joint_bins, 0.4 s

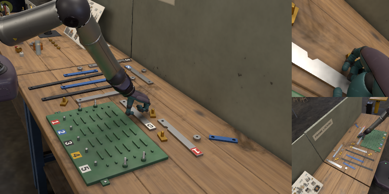R joints 41 69 35 95 41 -17 -80, 606 -99 5, 0 0 -100, 100 0 0, 21, tips 16 21 106, 17 72 107, 6 43 74, -10 40 66, -21 39 60. Torso joints 769. Base. Camera -2 -1149 702, 47 76 -45, 86 -50 5

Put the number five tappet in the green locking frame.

127 133 128 124 125 127 129 13 129 137 125 130 119 125 128 128 126 128 128 126 129 128 126 128 128 128 128
